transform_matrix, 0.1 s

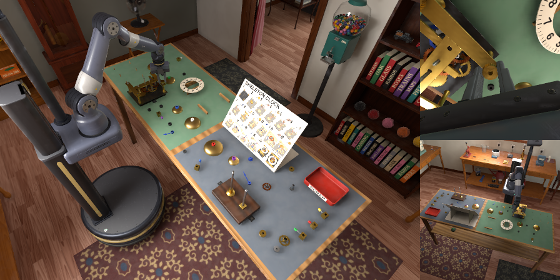R 546 153 114, 0 0 -100, 90 -44 0, 25. Base. Camera 1 -1084 1099, 38 52 -77, 80 -60 -1
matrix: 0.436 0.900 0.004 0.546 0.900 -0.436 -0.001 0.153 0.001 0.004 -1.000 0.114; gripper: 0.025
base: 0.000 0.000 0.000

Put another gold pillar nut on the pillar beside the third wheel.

matrix: 0.436 0.900 0.003 0.546 0.900 -0.436 -0.002 0.153 0.000 0.004 -1.000 0.122; gripper: 0.017
